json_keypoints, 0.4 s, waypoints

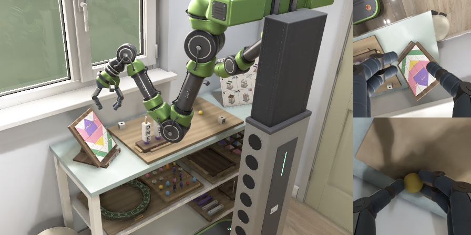R 720 -310 42, 5 17 -98, -71 70 9, 18, tips 0 -18 144, 12 18 146, -12 17 147. L 386 449 360, 6 4 -100, 39 92 6, 43, tips 0 30 146, 12 -30 146, -12 -29 146. Base. Camera -824 1084 1075, 67 -55 -49, -62 -78 3
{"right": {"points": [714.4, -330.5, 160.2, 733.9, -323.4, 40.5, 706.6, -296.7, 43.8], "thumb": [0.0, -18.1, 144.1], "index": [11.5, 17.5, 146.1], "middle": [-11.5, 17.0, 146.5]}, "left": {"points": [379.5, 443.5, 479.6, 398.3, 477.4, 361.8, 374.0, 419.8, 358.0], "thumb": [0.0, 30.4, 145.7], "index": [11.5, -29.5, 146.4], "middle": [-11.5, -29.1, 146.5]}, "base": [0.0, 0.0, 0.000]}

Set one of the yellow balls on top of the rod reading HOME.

{"right": {"points": [677.0, -294.2, 204.2, 691.1, -281.9, 85.1, 674.4, -265.6, 87.1], "thumb": [0.0, -4.1, 139.1], "index": [11.5, 5.5, 142.3], "middle": [-11.5, 4.0, 141.5]}, "left": {"points": [378.2, 443.9, 479.0, 398.6, 478.4, 361.6, 373.6, 421.0, 357.2], "thumb": [0.0, 30.3, 145.7], "index": [11.5, -29.1, 146.3], "middle": [-11.5, -28.4, 146.4]}, "base": [0.0, -0.1, 0.000]}
